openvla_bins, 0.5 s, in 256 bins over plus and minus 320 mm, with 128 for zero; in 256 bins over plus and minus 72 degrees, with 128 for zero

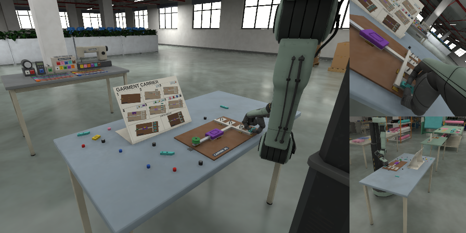R 423 83 1133, -3 88 47, -59 -39 70, 2, tips 23 40 128, 25 68 131, 8 54 76, -13 51 67. Base. Camera 1387, 0 -92 -40

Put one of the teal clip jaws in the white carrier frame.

128 128 128 128 128 128 13 128 124 129 127 132 129 128 128 128 128 128 128 128 128 128
